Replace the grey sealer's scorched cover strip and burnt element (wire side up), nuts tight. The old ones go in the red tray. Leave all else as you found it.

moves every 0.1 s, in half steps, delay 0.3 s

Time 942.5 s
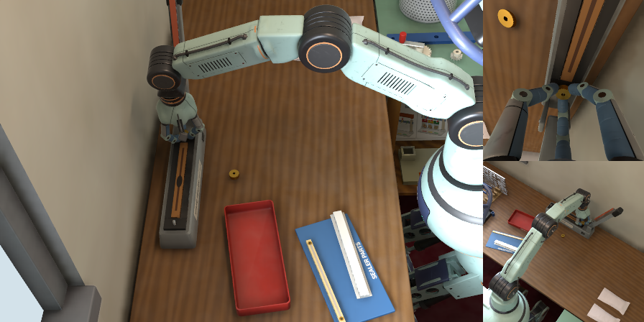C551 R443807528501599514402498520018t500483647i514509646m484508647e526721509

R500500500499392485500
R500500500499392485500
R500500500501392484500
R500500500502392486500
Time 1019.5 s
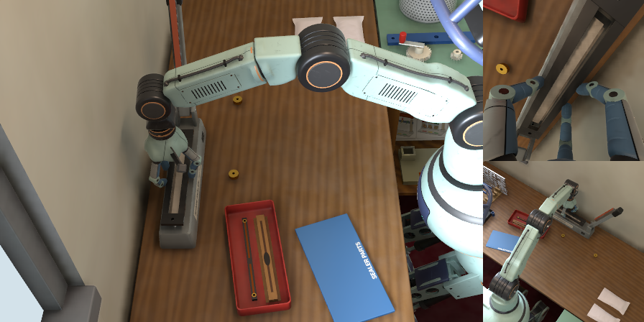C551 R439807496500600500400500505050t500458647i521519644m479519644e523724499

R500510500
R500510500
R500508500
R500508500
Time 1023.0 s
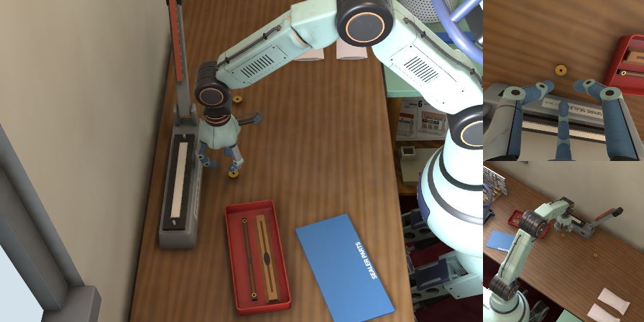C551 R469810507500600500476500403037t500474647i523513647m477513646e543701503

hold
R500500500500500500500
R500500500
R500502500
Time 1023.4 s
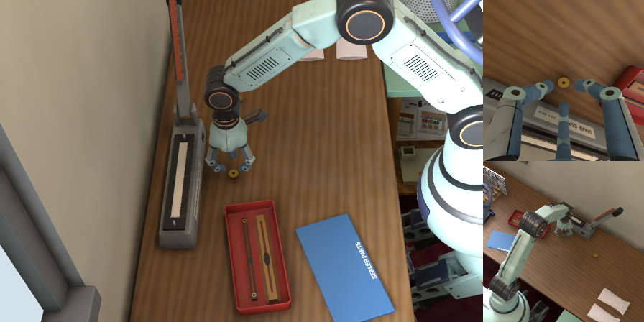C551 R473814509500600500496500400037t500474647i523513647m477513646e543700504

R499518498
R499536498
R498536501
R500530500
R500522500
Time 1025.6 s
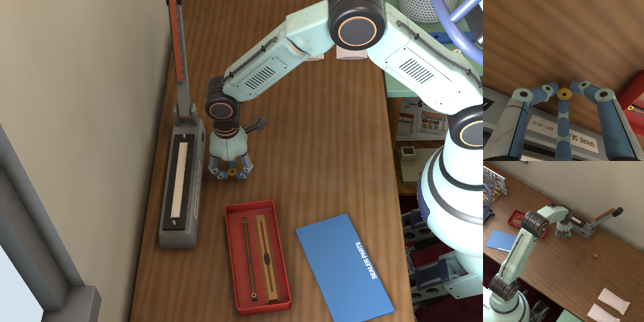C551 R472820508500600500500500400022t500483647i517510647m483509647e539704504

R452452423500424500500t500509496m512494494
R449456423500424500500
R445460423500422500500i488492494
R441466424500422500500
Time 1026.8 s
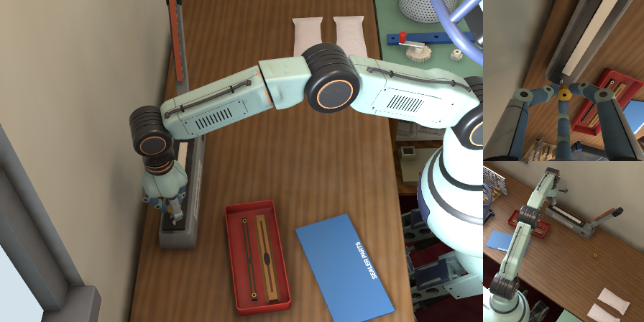C551 R440797465501600500600499496019t500484646i516509646m484509646e525724484

R498514501
R497530499
R499532498500498500500
R500526500
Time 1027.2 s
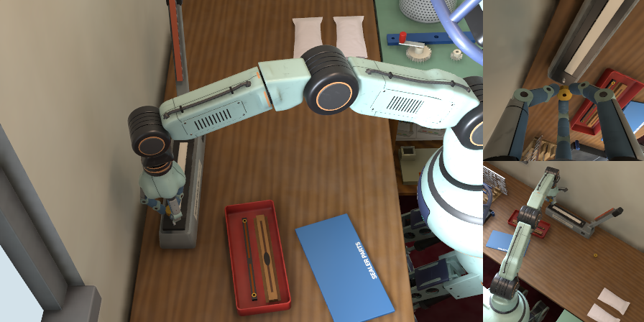C551 R440797465500600500600500497019t500484646i516509646m484509646e524725484

R500520500
R500516500
R500516500
R500516500
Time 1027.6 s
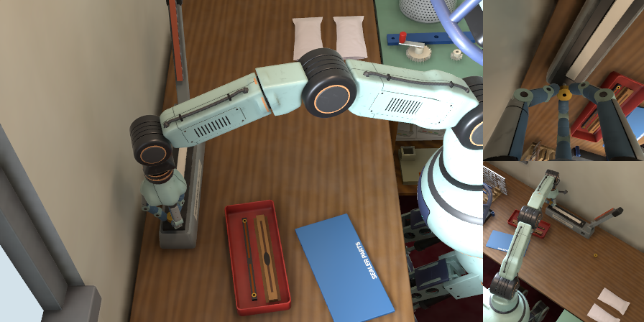C551 R440803465500600500600500498019t500484646i516509646m484509646e523727484

R500510500
hold
hold
R500502500500546500500
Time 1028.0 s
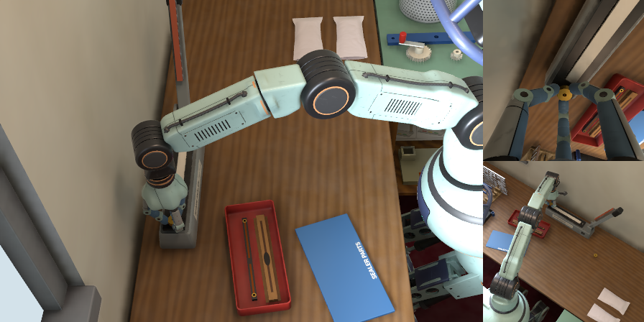C551 R440807465500600500600500498019t500485646i516509646m485509646e523728484

R500502500500590500500t500508496i489493494m511495495
R500502500500606500500
R499502498500606500500
R499502498500606500500
R499502498500606500500i487495495m509495496
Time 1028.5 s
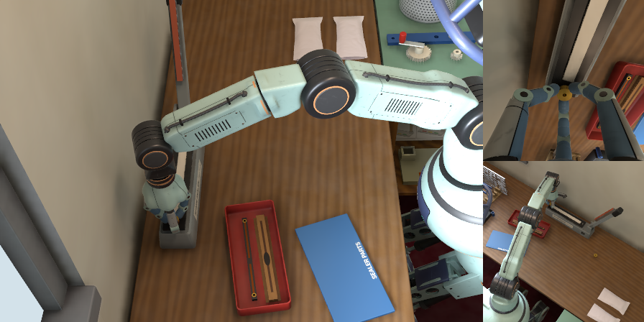C551 R440807465500600500594500465019t500484646i516509646m485509646e523727484

R499502498500606500500
R499502498500606500500
R499502498498606501500m508495496
R499502498498606501500i487496494
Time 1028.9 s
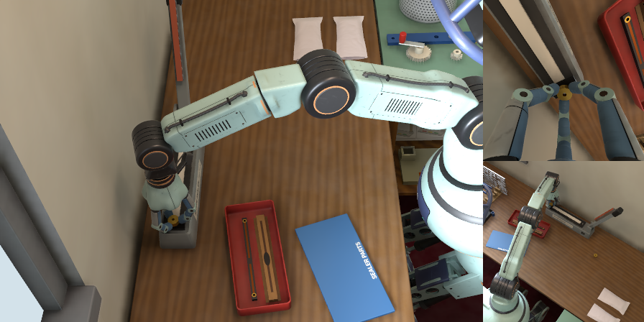C551 R440807465500600500539500408019t500484646i517508646m486509645e523727484

R498502496500606500500
R496502497500606500500
R496502497498606501500
R497502499498606501500
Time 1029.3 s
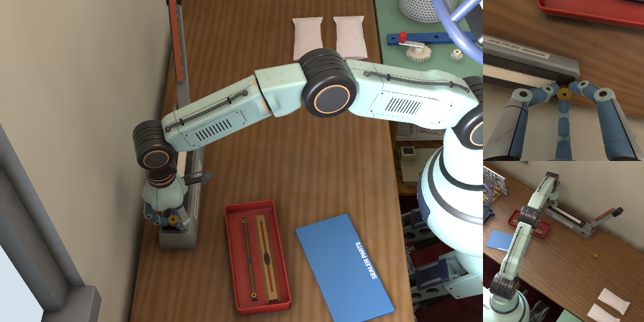C551 R440807465500600500461500408019t500483646i517508646m486509645e523727484

R497502499500606500500
R496502497500606500500
R496502497498604501500
R496502500498606501500
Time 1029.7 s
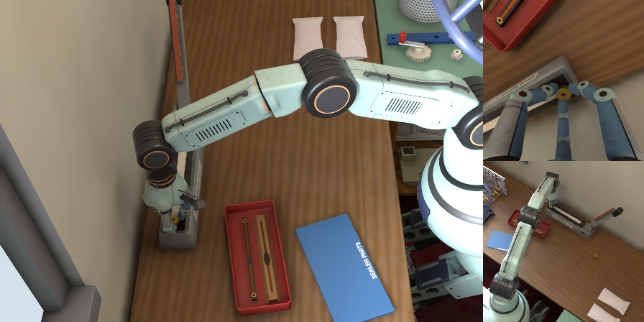C551 R440807465500600500407500464019t500483646i516508646m485508645e523727484

R496502500500606500500
R496500500500606500500i490496496
R496500500500606500500
R496502500500606500500
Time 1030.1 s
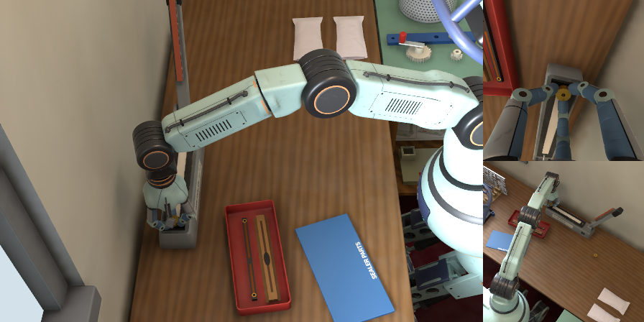C551 R440807465500600500409500542019t500483646i515509646m484508646e523727484

R497502499501606502500
R498500501501600502500i492494496
R498500501498562501500
R498502501498522501500
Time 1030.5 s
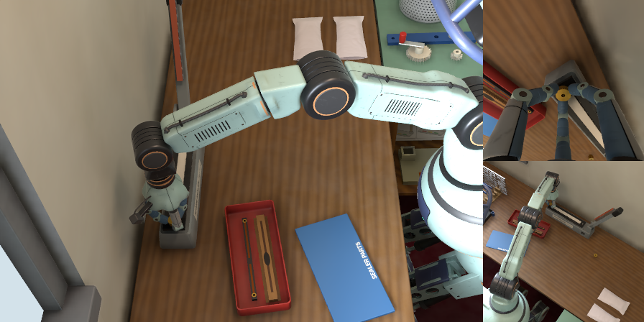C551 R440807464501600500468500595019t500483646i514509646m483508646e523728484

hold
hold
R498498501500494500500t500507498i493495497m508496497
R501496502500490500500t500502499i498498499m503499499
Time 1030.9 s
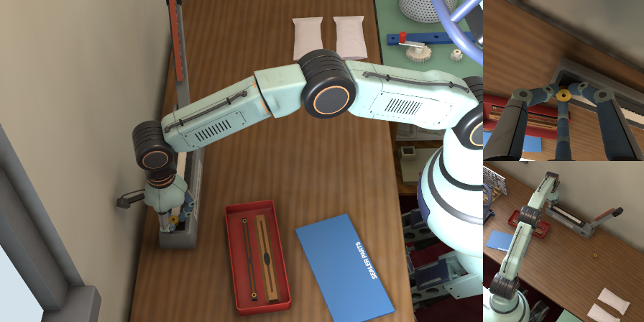C551 R440807464500600500515500599019t500484646i514509646m484509646e523727484

R501498502500486500500t500499500i501500500m499501500
R501498502500476500500t500497500i503501500m497502500
R500498500500444500500t500496500i503502500m496503500
R500500500501412502500m497502500
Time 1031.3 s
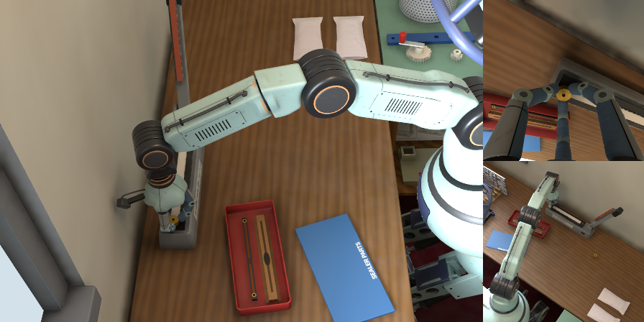C551 R440807464500600500512500599020t500483647i515509646m483508646e523727484

R500500500501396502500t500498499i502501500m500501500
R500500500500392500500t500498500i502501500m501500500
R500500500502394499500m500501500
R500500500502394499500
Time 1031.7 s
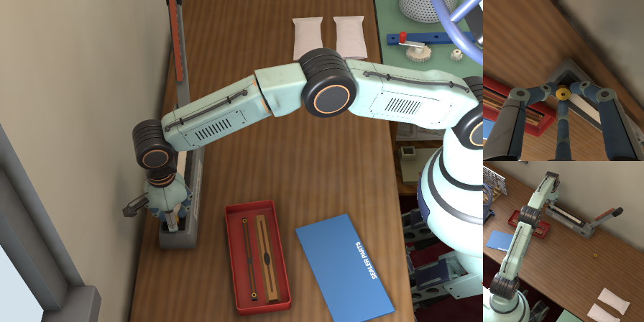C551 R440807465500600500472500596027t500479647i518511647m480511646e524727484

R502500499500394500500t500499500i501500500
R500502500500392500500
R500500500500394500500
R500500500500396500500
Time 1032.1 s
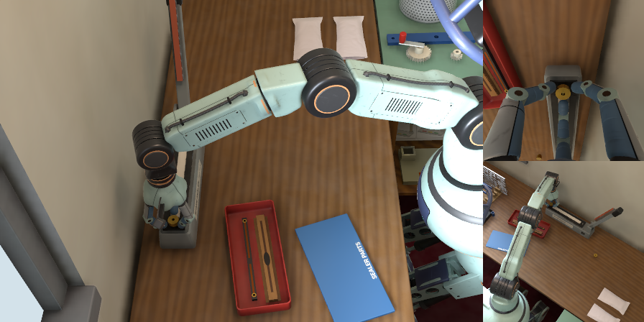C551 R440806465500600500411500546030t500477647i519512647m480511646e523727484

R500500500500394500500
R500500500500392500500
R500500500500392500500
R500500500500394500500
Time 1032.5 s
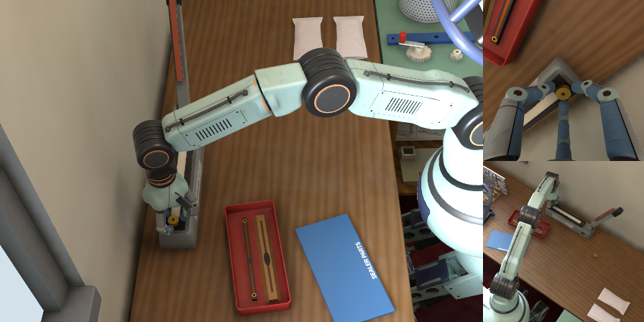C551 R440806465500600500406500467031t500477647i520512647m480512646e524726484

R500500500502394499500
R500500500503394501500
R500500500500394500500
R500500500500396500500
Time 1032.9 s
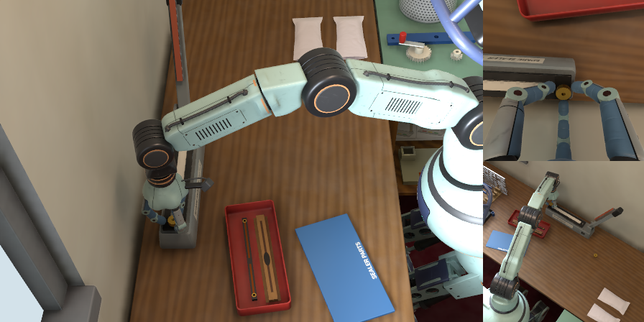C551 R440806465500600499460500409031t500477647i520512647m480512646e523727484

R500500500500396500500
R500500500500392500500
R500500500500392500500
R500500500500402500500
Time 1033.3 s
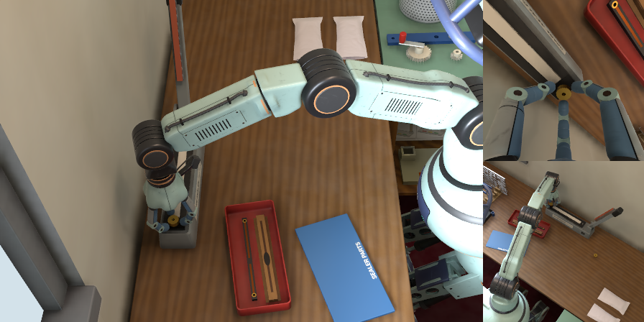C551 R440807465500600500538500407031t500477647i520512647m480512646e523727484

R500500500500438500500
hold
hold
hold
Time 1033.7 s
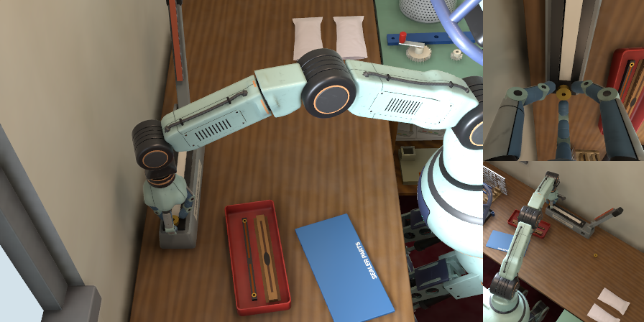C551 R440806465500600500593500462031t500477647i520512647m480512646e523727484

R499500498500504500500t500505500i496497500m503498500
R501500497500508500500
R502500499500510500500t500505500i496497500m503498500
R500500500500516500500t500505500i495497500m503498500
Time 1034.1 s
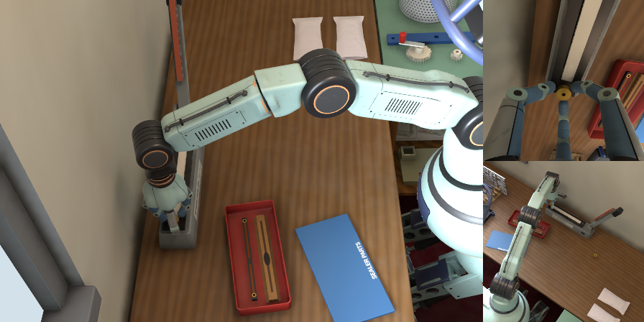C551 R440807465500600500596500471031t500477647i520512647m480512646e523727484

R500500500500550500500t500500499i499500500m503498501
R500500500500588500500t500500499m503498500
R500500500500604500500m504498500
R500502500500606500500t500503499i495498498m502498498
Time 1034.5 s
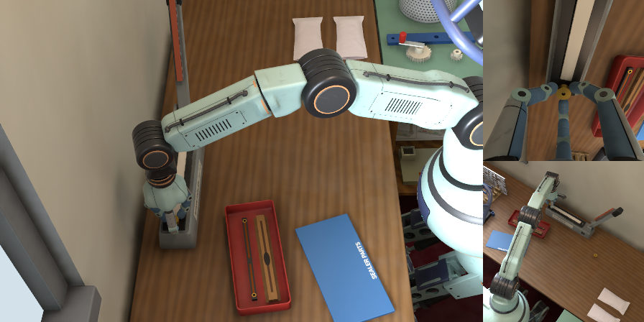C551 R440806465500600500593500463023t500481647i517509647m483510646e523727484

R500502500500608500500t500507498i491495496m506496497
R500500500500606500500t500510496i488493494m509494494
R500500500500606500500i488493494m510493494
R500500500500608500500
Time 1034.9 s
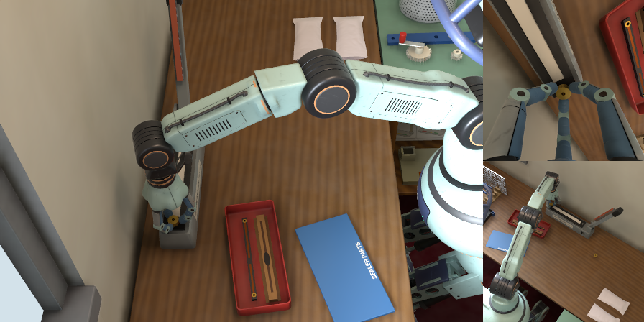C551 R440807464500600500544500410021t500481646i517509647m485509647e523727484

R500498500500608500500m509493495
R500498500500606500500
R500498500498606501500
R500498500498608501500
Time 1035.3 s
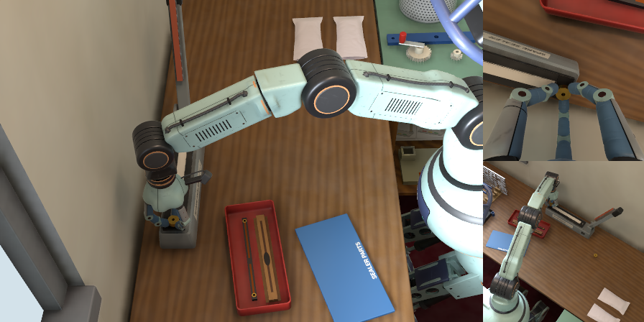C551 R440807465500600500465500406019t500482646i515508646m486509646e523727484

R500498500500608500500
R500498500500608500500
R500498500500608500500
R500498500500608500500
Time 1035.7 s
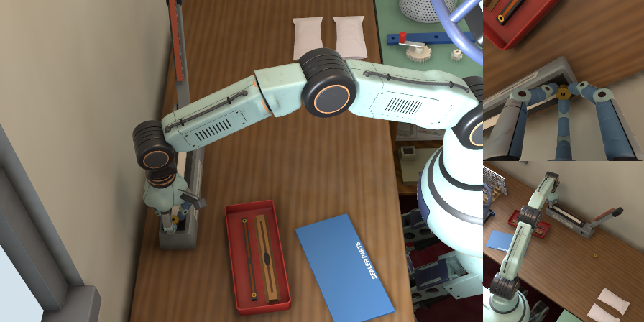C551 R440807465500600500408500461019t500482646i515508646m486509646e523727484

R502498499500606500500
R502498499498608501500
R499498498498608501500
R499498498500608500500
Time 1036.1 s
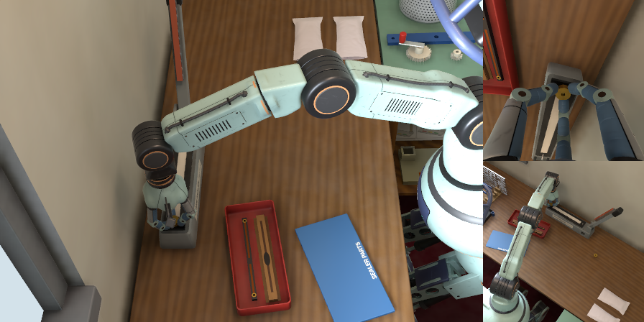C551 R440807465500600500409500541019t500482646i515508646m486509646e523727484

R499498498500606500500i490493495m509492495
R500498500500600500500
R500498500500562500500
R499498498500522500500
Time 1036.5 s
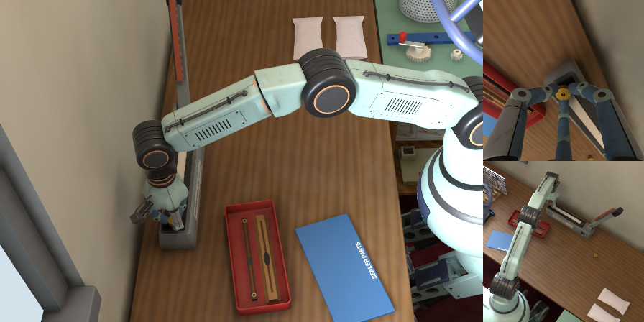C551 R440807465500600500467500594019t500482646i515508646m485509646e523727484

hold
hold
R499498498500494500500t500506498i493494496m508494496
R499498498500490500500t500502499i497498499m503498499
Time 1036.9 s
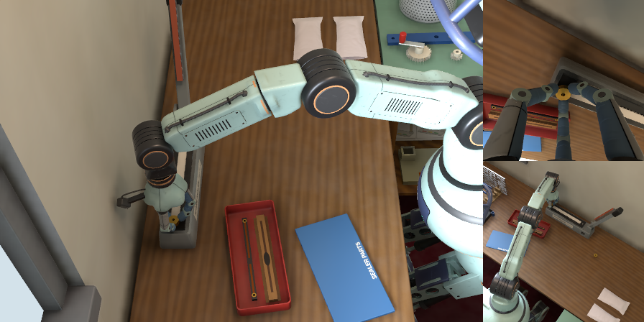C551 R440807465500600500515500599019t500483646i515508647m485509646e523727484

R499498498500486500500t500499500i501500500m499501500
R500500500500478500500t500497500i503501500m497502500
R502500499500446500500t500496500i504501500m497502500
R500500500500414500500t500496500
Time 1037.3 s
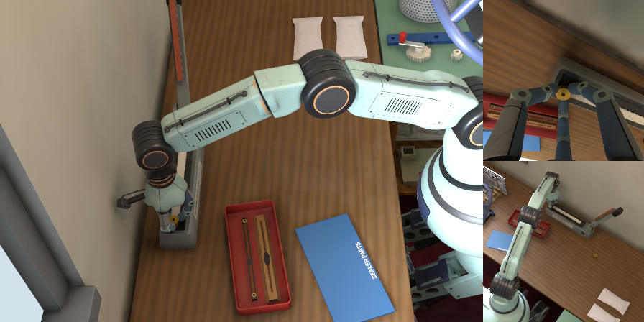C551 R440807465500600500512500599019t500482646i515509647m485509647e523727484

R500500500500402500500t500498500i502501500m498501500
R500500500500400500500i502501500
R500500500500400500500t500499500
R500500500500400500500i501501500
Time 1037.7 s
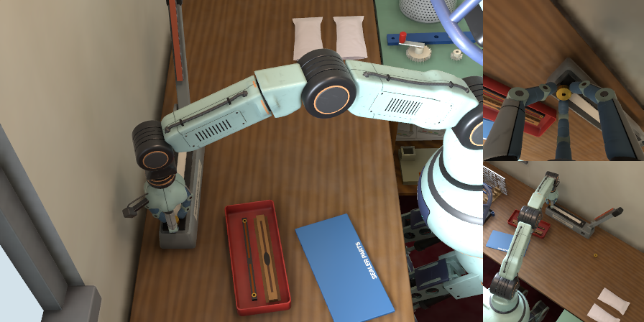C551 R440807464500600500473500596027t500478646i518510647m481511647e523727484

R500500500500398500500
R500500500500398500500
R500500500500398500500
R500500500500400500500
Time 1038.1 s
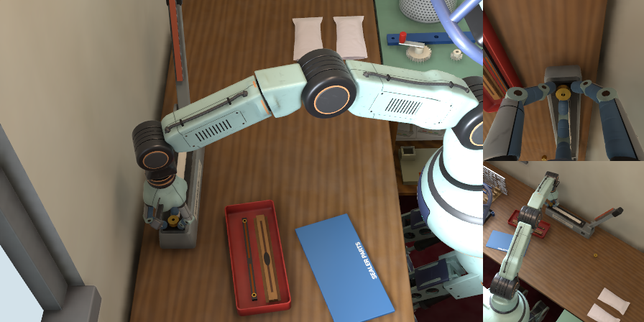C551 R440807464500600500414500551030t500477646i520511647m480511647e523727484

R500500500500400500500
R500500500500402500500
R500500500500402500500
R500502500500398500500
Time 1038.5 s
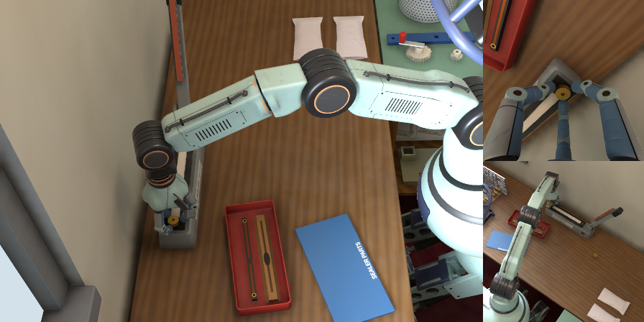C551 R440807464500600500403500476030t500477646i520511647m480511647e523727484

R500502500500398500500
R500500500501398502500
R500498500501402502500
R500500500502400499500
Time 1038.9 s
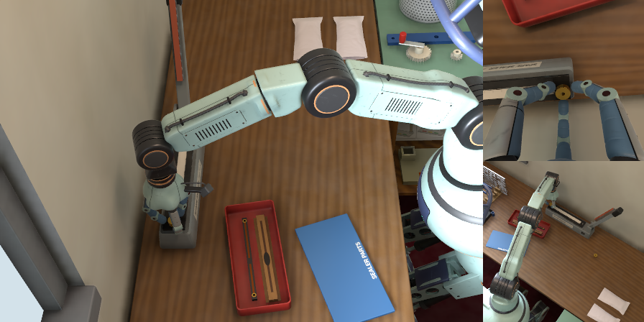C551 R440807464500600500446500416030t500477646i520511647m480511647e523727484

R500500500502400499500
R500500500500400500500
R500500500500398500500
R500500500500400500500
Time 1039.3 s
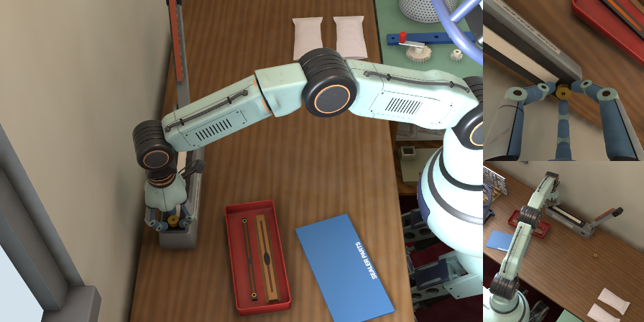C551 R440807465500600500520500402030t500477646i520511647m480511647e523727484

R500500500500400500500
R500500500500406500500
R500500500500440500500
hold
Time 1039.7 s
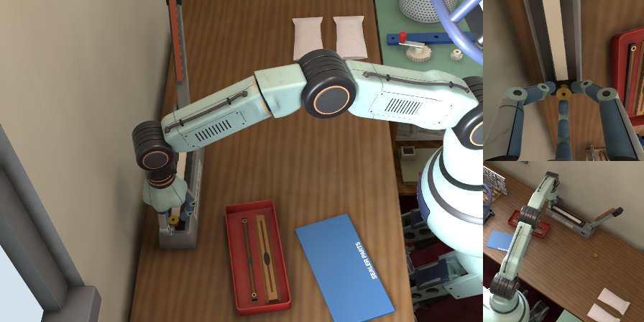C551 R440807464500600500583500444030t500477646i520511647m480511647e523727484

hold
hold
R500500500500504500500t500504501i495497500m505497500
R500500500500508500500
